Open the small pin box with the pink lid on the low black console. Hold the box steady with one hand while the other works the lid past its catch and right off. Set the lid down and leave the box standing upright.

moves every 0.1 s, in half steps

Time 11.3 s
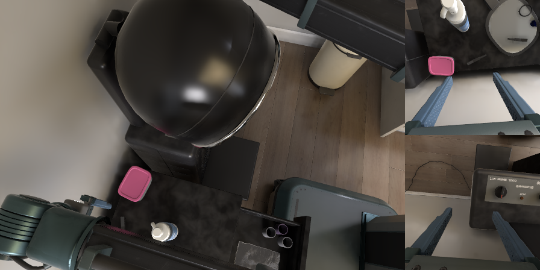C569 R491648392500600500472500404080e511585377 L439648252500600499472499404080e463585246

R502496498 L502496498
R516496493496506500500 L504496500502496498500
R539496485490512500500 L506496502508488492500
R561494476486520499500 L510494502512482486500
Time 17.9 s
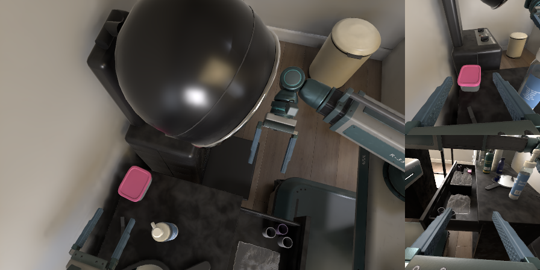C569 R541671290472538412405500530080e579646330 L441670260527537589596500471080e448646204

R502548498e500546498 L502546500e500546500
R502550498e502546498 L502548500e500546502
R502550500e500546498 L502550500e500546500
R500548500e500546500 L500548500e500546500
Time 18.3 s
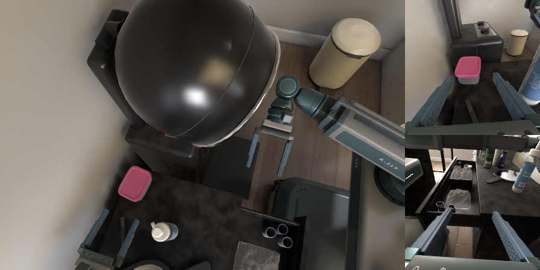C569 R541681290472539412405500530080e579655330 L441680260527537589596500471080e449655204

R502548500e500546500 L500548500e500546500
R502548500e502546500 L502546500e500546500
R502544500e502546500 L502542500e500546498
R500536500e502546502 L502534498e498546498
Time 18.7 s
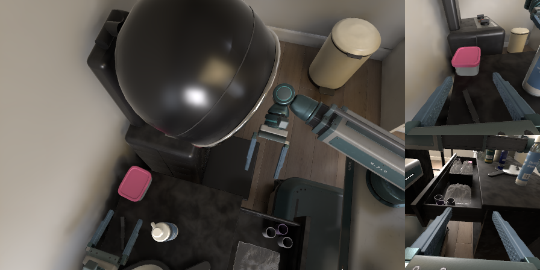C569 R541691290472538412405500530080e579665330 L441690260527536589596500471080e448665204

R500526500e502534502 L500526498e498534498
R502516500e502522500 L502516500e500522500
R502508500e502510500 L502506500e500510500
hold
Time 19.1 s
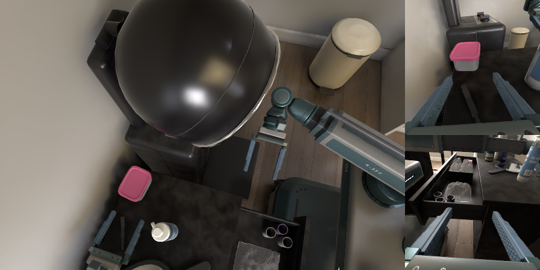C569 R541694290472537411405500530080e579671330 L441693260527535589596500471080e448671204

hold
hold
L507506518496502502500
L511514538492502502500
L502514550492504502500
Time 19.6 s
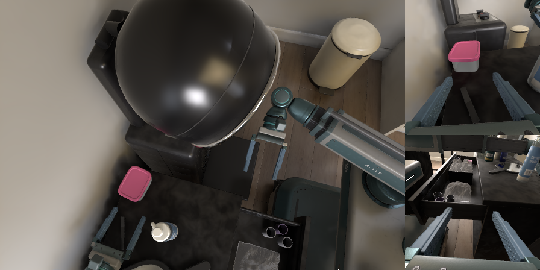C569 R541694290472537411405500530080e579671330 L442695264528538588595500470080e449671208

L492512548494504502500
L498506550496502502500
L510500550
L516496547
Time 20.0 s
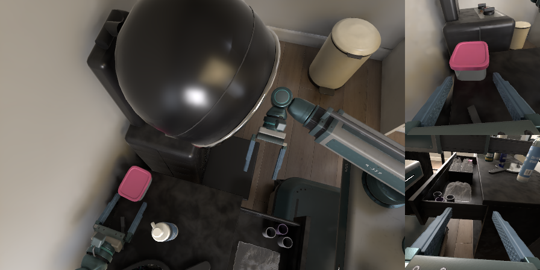C569 R541694290472537411405500530080e579671330 L442697274529541586595500468080e448671218

L515496537
L511496528
L507496518
L504496510
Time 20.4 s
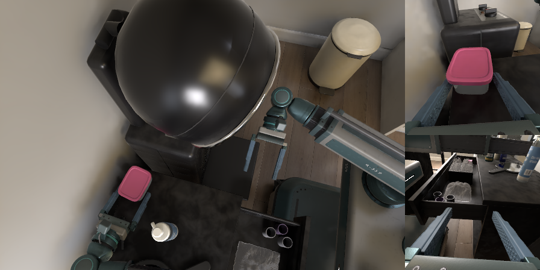C569 R541694290472537411405500530080e579671330 L444697281529541586595500468080e450671224

hold
hold
L502498498500500500460
L502498498500500500460
L502496498500500500460
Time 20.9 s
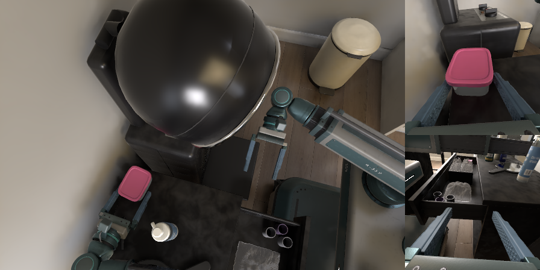C569 R541694290472537411405500530080e579671330 L444697281529541586595500468078e450671224

L500496500
L500496500500500500460
L502496500500500500490
L502496500500500500490
L502496500500500502490
hold
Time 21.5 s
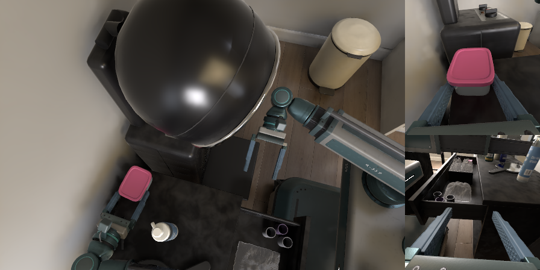C569 R541694290472537411405500530080e579671330 L444697281529541586595500468068e450671224

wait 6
L500496498500500500500
hold
hold
L502496500
hold
hold
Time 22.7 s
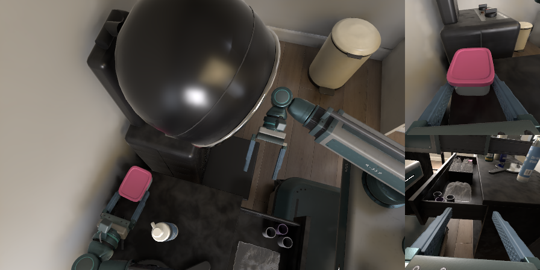C569 R541694290472537411405500530080e579671330 L444697281529541586595500468068e450671224

R502492498 L502490500
R502484500e502486500 L502482500e498486500
R500472500e500476500 L502472500e498476500
R500464500e500466500 L500462500e496466500
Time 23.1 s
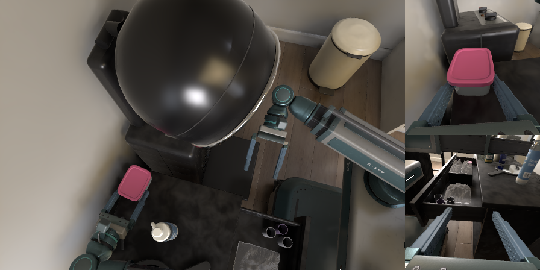C569 R541691290472537411405500530080e579668330 L444693281529541586595500468068e451668224

R502454498e502460500 L500452500e496460500
R502446500e502454500 L502444498e496454498
R502438500e502454502 L502438498e496454496
R500442500e502454502 L500440500e496454498
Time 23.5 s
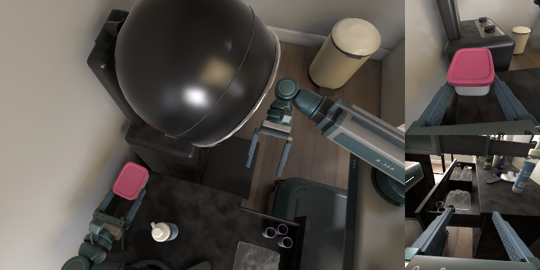C569 R541680290472536411405500530080e579659330 L444683281529540587595500468068e450659224

R500444498e502454500 L500442500e496454500
R500444498e500454500 L502442500e498454500
R502444500e502454500 L502444500e498454500
R502446500e502454500 L502444500e498454500
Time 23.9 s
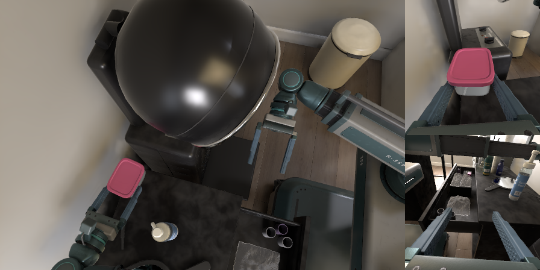C569 R541670290472535411405500530080e579649331 L444673281529540587595500468068e450649224

R502448500e502454500 L502446498e498454500
R502446498e502454500 L502444498e498454500
R502446500e502454500 L500446500e496454500
R500448500e500454500 L500446500e496454502
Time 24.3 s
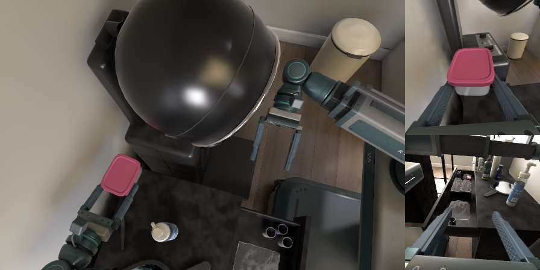C569 R541660290472535411405500530080e579639330 L444663281529540587595500468068e450639224

R500446500e500454500 L502444500e496454500
R502446498e502454500 L502444498e498454500
R502446498e502454500 L502444500e498454500
R502446500e502454500 L502444500e496454500
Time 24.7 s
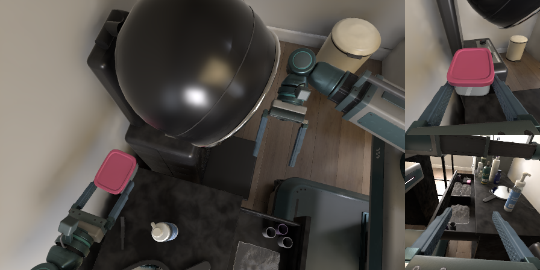C569 R541650290472535411405500530080e579629330 L444653281529540587595500468068e450629224

R500446500e500454500 L502444500e498454500
R502448500e500454500 L500446498e496454500
R502446500e502454500 L500446498e496454500
R502446500e502454500 L502446500e498454500
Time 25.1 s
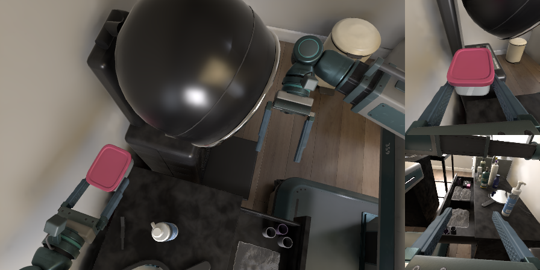C569 R541640290472535411405500530080e579619331 L444643281529540587595500468068e450619224

R502452498e500454498 L502450500e498454502
R502460498e500456496 L502458500e498456504
R502472500e500468498 L502470500e498468502
R500484500e500484500 L502482500e498484502
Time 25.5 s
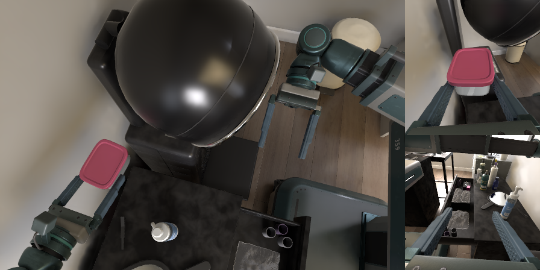C569 R541633290472537411405500530080e579610330 L444636281529541586595500468068e450610224

hold
hold
hold
R496498496500502500500 L528498491
R490498494500504500500 L557500480498502500500
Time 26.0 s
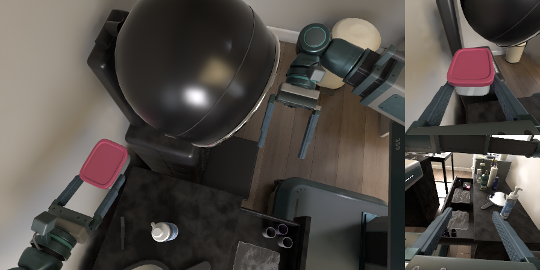C569 R540633289472537412405500530080e578609330 L446636281529541586595500468068e452609224

R486498489500504500500 L585502471
R482498489500506500500 L595504467496502502500
R480498489500506500500 L603506466
R480498487500506500500 L603504466496502502500
